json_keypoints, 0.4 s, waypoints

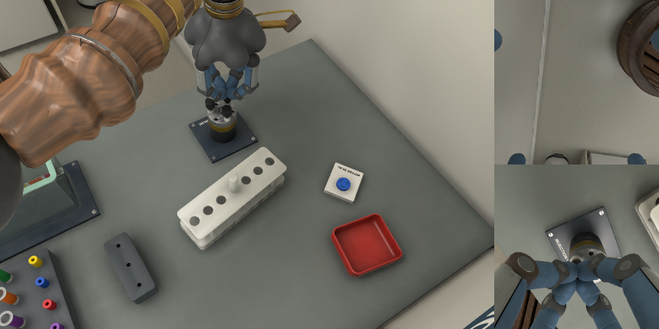R 633 -103 124, 0 -1 -100, -57 -82 0, 4, tips 0 -11 175, 12 0 176, -1 12 175, -12 -1 176. L 467 357 110, 0 0 -100, 0 -100 0, 195, tips 0 110 179, 110 0 179, 0 -110 179, -110 0 179. Base. Camera 688 -595 688, -1 50 -86, 100 6 2
{"right": {"points": [632.5, -102.6, 244.4, 639.3, -93.5, 124.3, 625.9, -112.9, 124.4], "thumb": [0.0, -11.1, 175.0], "index": [12.2, 0.2, 175.7], "middle": [-0.7, 12.0, 175.4], "ring": [-12.1, -0.8, 175.7]}, "left": {"points": [467.0, 357.4, 229.6, 467.0, 249.1, 110.1, 467.1, 464.5, 109.1], "thumb": [0.0, 109.8, 178.8], "index": [109.8, 0.0, 178.8], "middle": [0.0, -109.8, 178.8], "ring": [-109.8, 0.0, 178.8]}, "base": [0.0, 0.0, 0.000]}

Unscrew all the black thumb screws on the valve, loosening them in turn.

{"right": {"points": [632.9, -102.2, 253.0, 648.6, -91.9, 133.0, 618.2, -113.4, 133.0], "thumb": [0.0, -21.2, 179.0], "index": [20.9, 0.4, 178.7], "middle": [0.3, 20.2, 178.5], "ring": [-20.4, -0.3, 179.0]}, "left": {"points": [467.7, 357.4, 229.2, 467.8, 249.2, 109.6, 467.8, 464.6, 108.8]}, "base": [0.0, 0.1, 0.000]}
